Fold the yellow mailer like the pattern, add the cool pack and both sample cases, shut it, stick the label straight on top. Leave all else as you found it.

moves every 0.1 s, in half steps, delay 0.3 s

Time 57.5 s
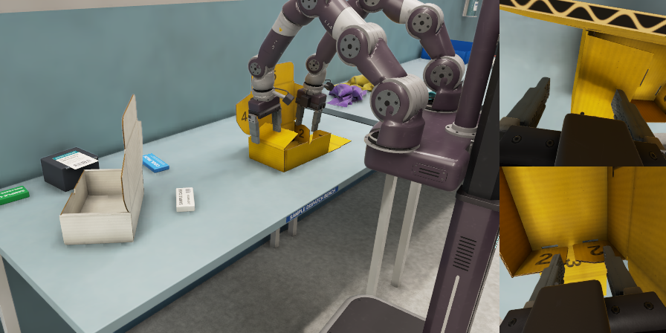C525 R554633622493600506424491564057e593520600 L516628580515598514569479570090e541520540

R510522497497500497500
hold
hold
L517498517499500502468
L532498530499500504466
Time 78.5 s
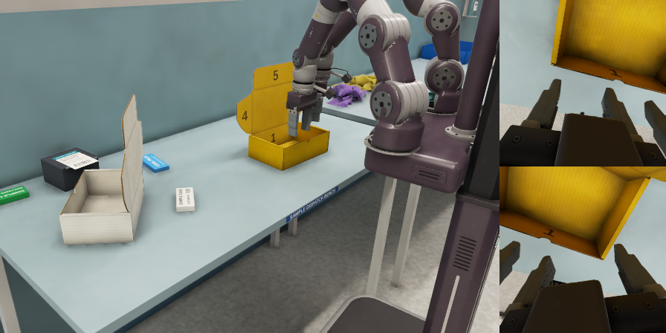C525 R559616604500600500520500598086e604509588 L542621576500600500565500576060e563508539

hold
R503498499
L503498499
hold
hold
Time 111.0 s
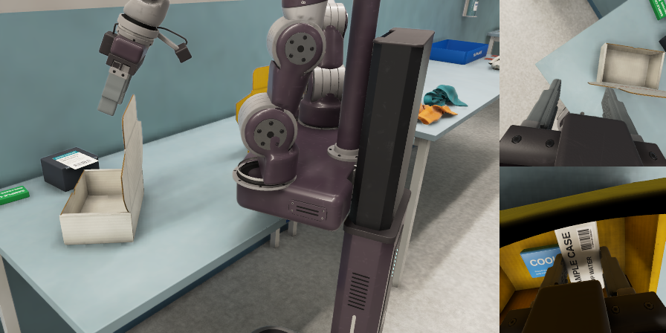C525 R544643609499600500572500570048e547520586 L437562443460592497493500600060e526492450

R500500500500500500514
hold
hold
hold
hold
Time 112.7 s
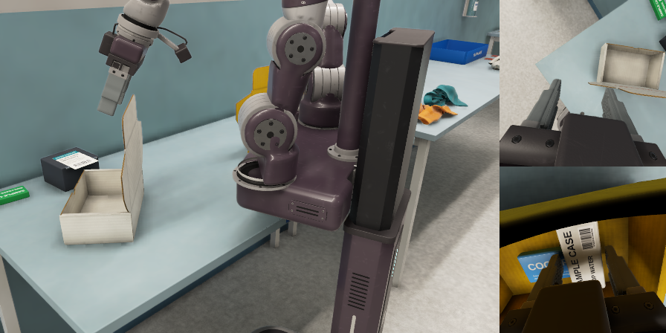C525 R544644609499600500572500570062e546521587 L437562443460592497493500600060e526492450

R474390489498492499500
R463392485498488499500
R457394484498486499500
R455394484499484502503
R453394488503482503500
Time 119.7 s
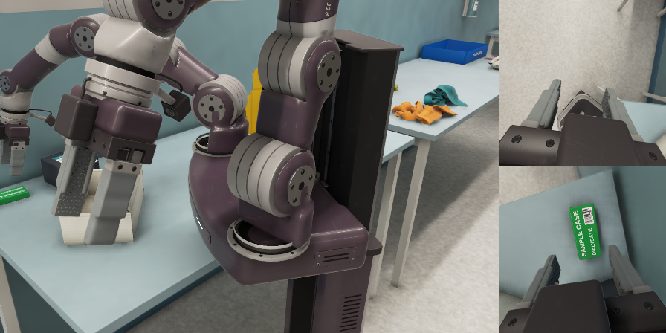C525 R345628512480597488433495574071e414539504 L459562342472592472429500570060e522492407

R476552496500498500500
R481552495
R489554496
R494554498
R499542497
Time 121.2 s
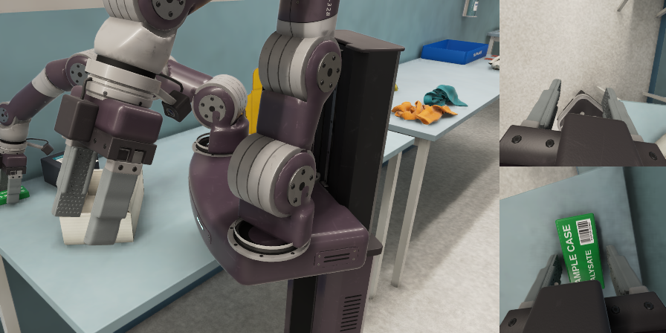C525 R338649511480597488432495573066e409559504 L459562342472592472429500570060e522492407

hold
R501498498500500500495
hold
R503496499500500500495
hold
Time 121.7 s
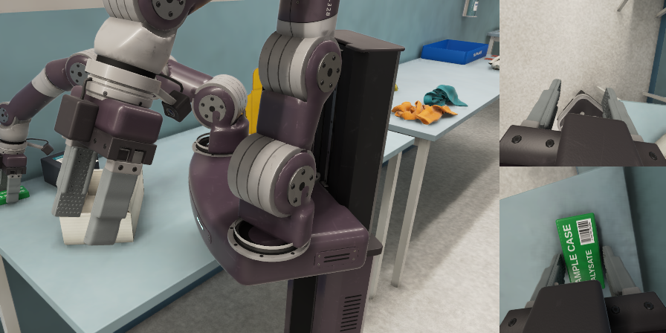C525 R339649511480597488432495573051e409559504 L459562342472592472429500570060e522492407

R502498501500500500495
hold
hold
hold
hold
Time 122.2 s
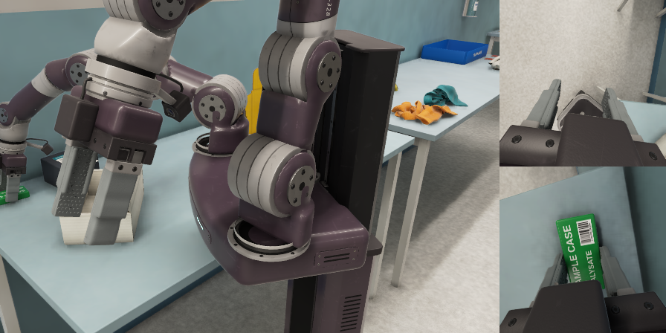C525 R338649511480597488432495573048e409559504 L459562342472592472429500570060e522492407

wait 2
R503492499
R505466498
R510438497
R517424495
R523424495
R527426495
R527432495
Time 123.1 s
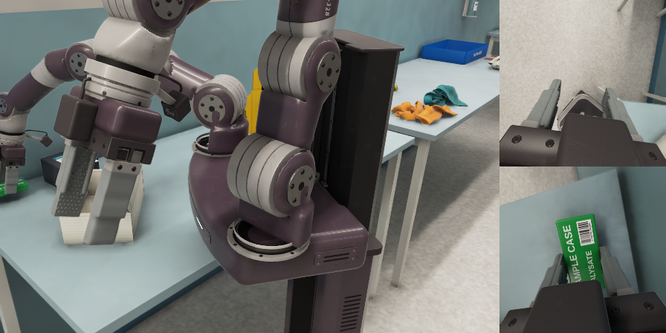C525 R340639511479597488432494573048e411549504 L459562342472592472429500570060e522492407

R518458496
R510484497
hold
hold
R524466481501504498500
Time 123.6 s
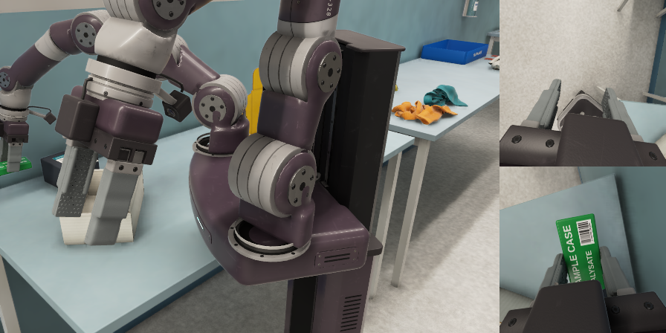C525 R345626510480597488432495573048e415537503 L459562342472592472429500570060e522492407

R548434462501508496500
R560418451503510499500
R561420450503510499500
R558420451502510501500
R556420452502512501500
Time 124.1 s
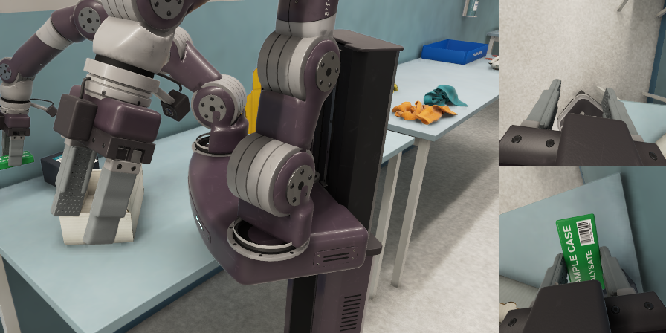C525 R352616504480597490436494576048e422524498 L459562342472592471429500570060e522492407

R556422452500512500500
R557420453499510502500
R557420453499510502500
R558420451499510504500
R556420450498510506500
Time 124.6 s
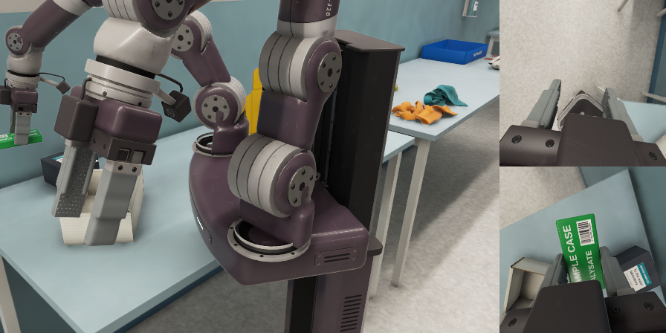C525 R365598492478597494443492582048e436509491 L459562342472592472429500570060e522492406

R556422452497510508500
R556420452497510509500
R556420452497510509500
R554420451493510512500
R551426452493508512500
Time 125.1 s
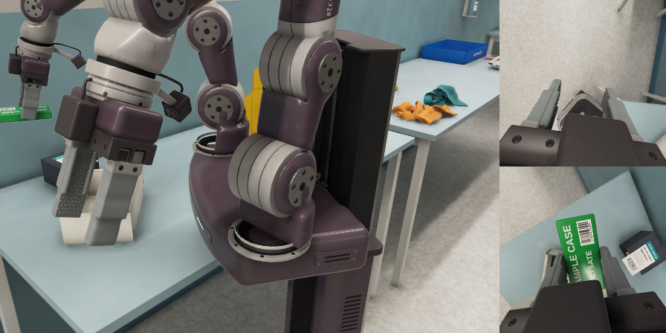C525 R381575479470595496453489588048e462495484 L459562342472592472429500570060e522492407

R532452471495504509500
R512480490
hold
hold
hold
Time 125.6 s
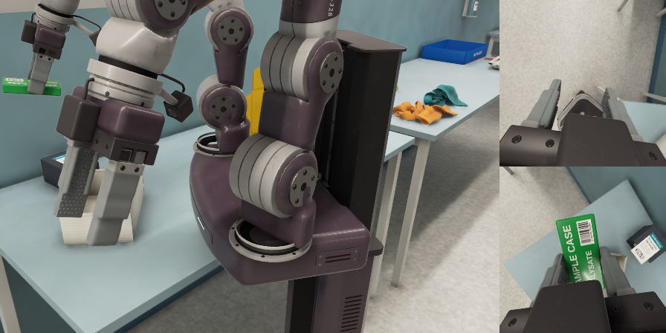C525 R391561470461592494459489591048e479491484 L460562342472592472429500570060e522492407

hold
B498498497
B491494487
B481487472
B470480458
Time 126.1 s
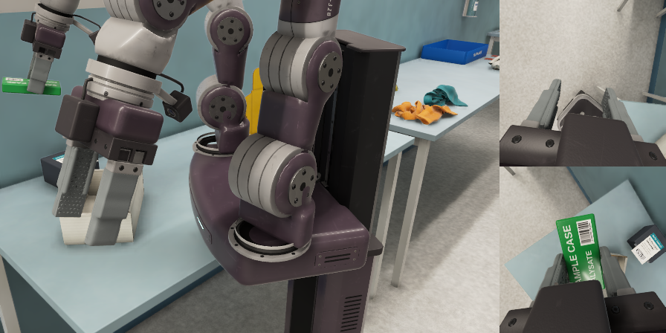C525 R391561470462592494459489591048e479491484 L459562342472592472429500570060e522492407

B461475446
B454471436
B449468429
B447466425
B447467425
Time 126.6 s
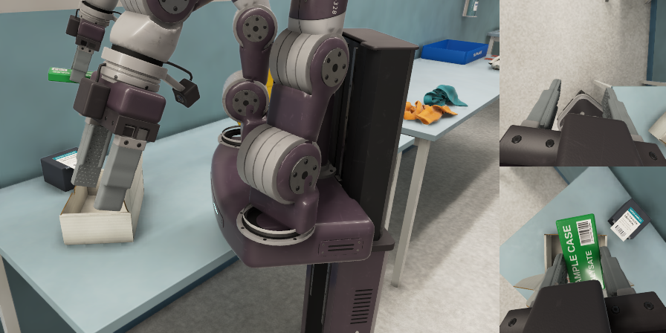C525 R407561499461592499472489595048e494491498 L457562362468592476439500580060e527492417

B449468428
R501498496 B452470433
B460474443
B468479454
B477485467
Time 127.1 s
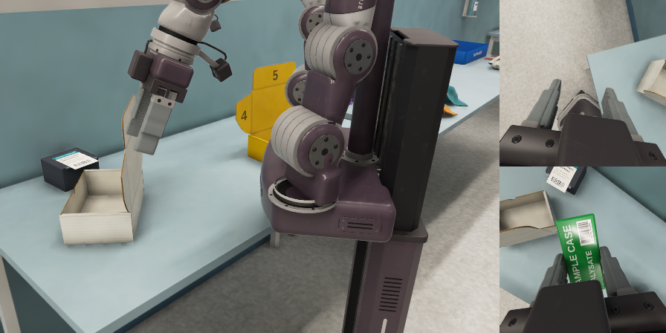C525 R450561548462592509498489599048e532491524 L461562403463592485463500593060e542492435

B488492483
B496495492
B496490487
B492480474
B486469459
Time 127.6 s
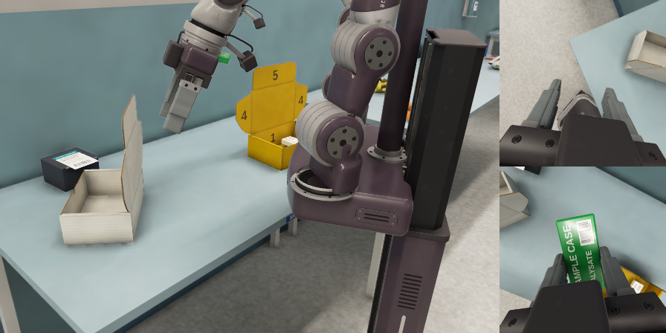C525 R475561566464592514511489599048e556491533 L468562421461592490475500597060e553492444

B481460447
B477453437
B474448430
B473445426
B472444424
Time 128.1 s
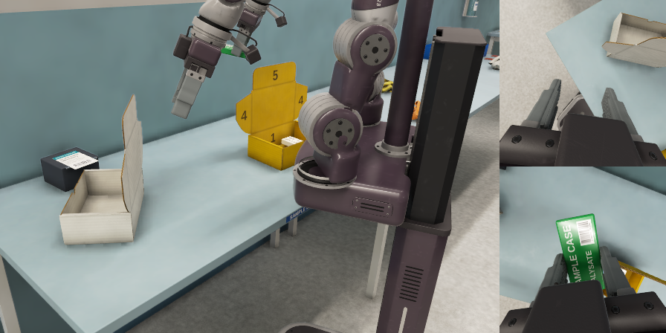C525 R501561593467592520527489596048e578491548 L471562451460592496491500600060e561492461

B473445426
B475449430
B478454438
B481461448
B486470460
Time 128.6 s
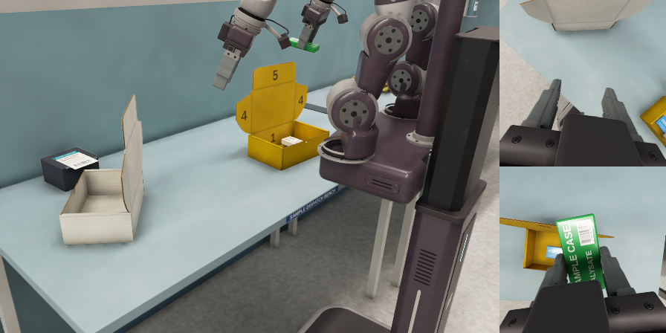C525 R551562626472592527549489586048e610491562 L487562496461592506515500599060e574492480

B491481474
B496492488
hold
hold
hold
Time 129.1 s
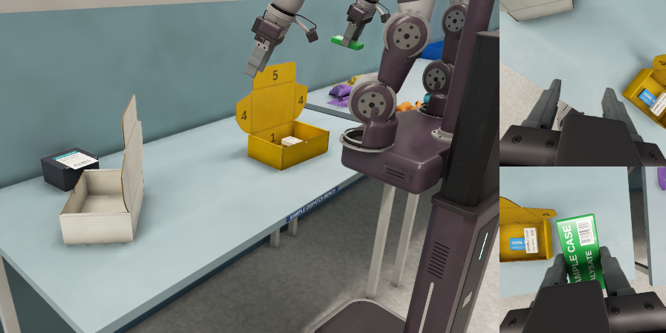C525 R587561639477592531562490578048e638491567 L503562520462592512530500595060e588492494

hold
hold
hold
hold
hold
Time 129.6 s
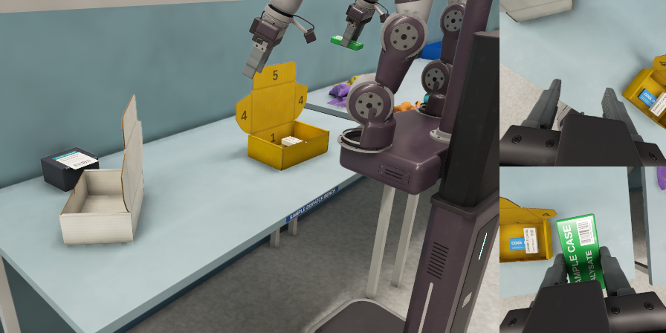C525 R585561639477592531562489578048e638491567 L502562520462592512530500595060e588492494

R474528478494502500500
R450556456485502501500
R439570446483502500500
R439570446484502498500
R437568445486502497500
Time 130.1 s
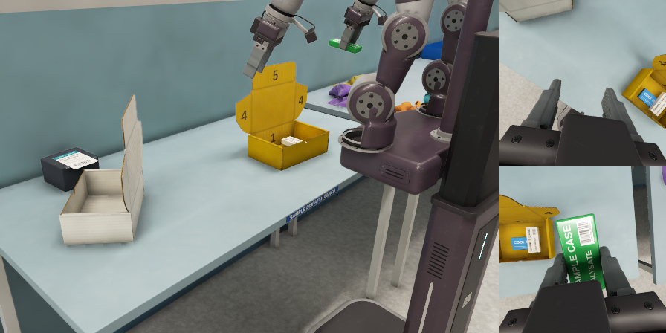C525 R582565636478593529563491577048e637492568 L502562520462592512530500595060e588492494

R439568446486504497500
R439568446488504498500
R441568447489504496500
R440568449491504495500
R440568449493504495500
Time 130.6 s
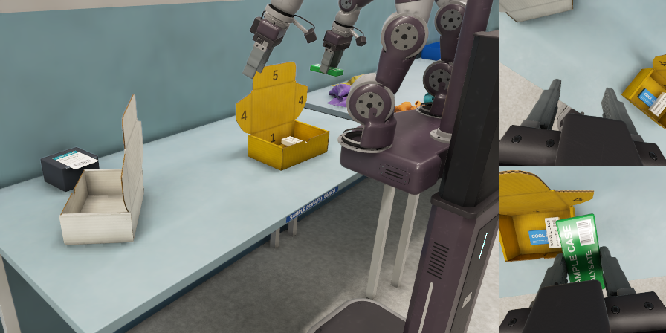C525 R566584622482597517565499576048e626494575 L502562520462592512530500595060e588492494

R438568448495504496500
R441568447497506497500
R440568449500506500500
R437568450501504503500
R439568450502504505500
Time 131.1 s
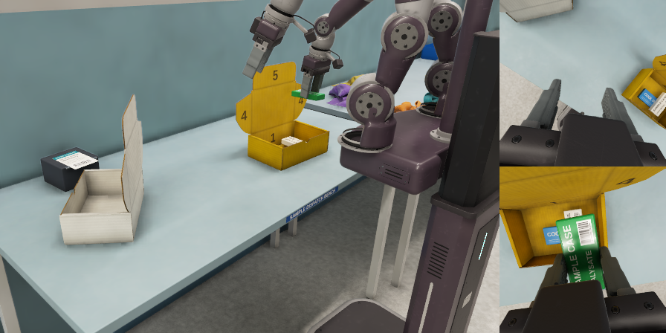C525 R550602609488599512569500573048e609502579 L502562520462592512530500595060e588492494

R442570454504504508500
R456580463504504508500e438548488 Le502500501
R471588475504502506500
R485576488502500505500
R495558496
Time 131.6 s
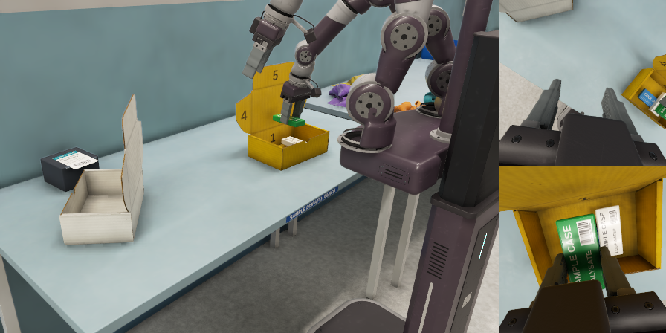C525 R534623596487598515572499569048e588516576 L502562520462592512530500595060e588492494

R503548499
R503544499
R503538499
R502528501
R502516501
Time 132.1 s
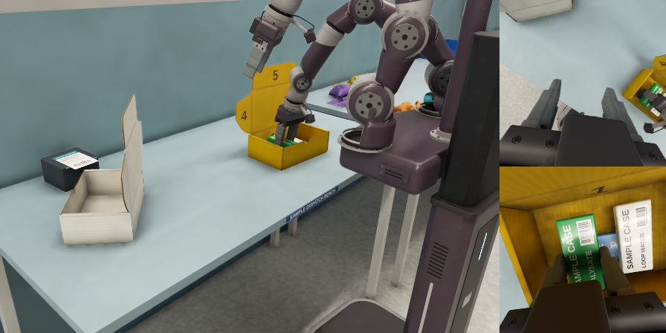C525 R532640594485598516572500569048e580527576 L502562520462592512530500595060e588492494

R502508501
hold
R503502499500500500513
hold
hold
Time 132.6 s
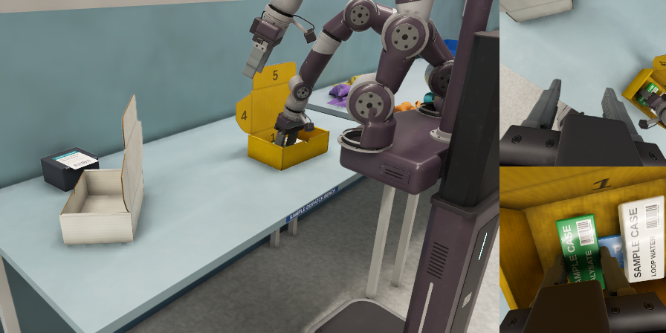C525 R532644594485597517572500569048e578530577 L502562520462592512530500595060e588492494

hold
R502498501
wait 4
R504498501
hold
hold
R503498499
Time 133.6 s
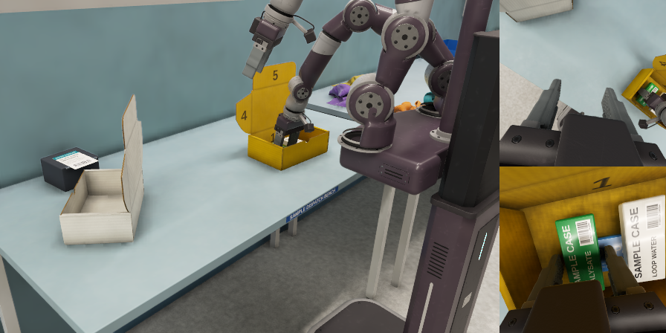C525 R532644594485597516572500569061e578531577 L502562520462592512530500595060e588492494

hold
R503494499 L504500508
R502476501 L504512542500506500500
R502456501 L504526578498514499496
R502446501 L503534597499516497500
R502448501 L504536601501516498484
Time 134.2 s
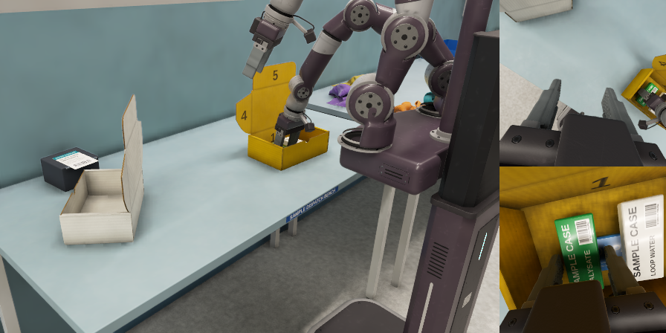C525 R532644594485597516572500569061e578530577 L502563521462592512531500595060e588492494

R504446501 L505536604501518498500
R508446503 L505534604501518498483
R519454507 L510530603501518498500
R532466512500496500500 L514526603503516499485
R541480515499472502500 L522516604503516499500
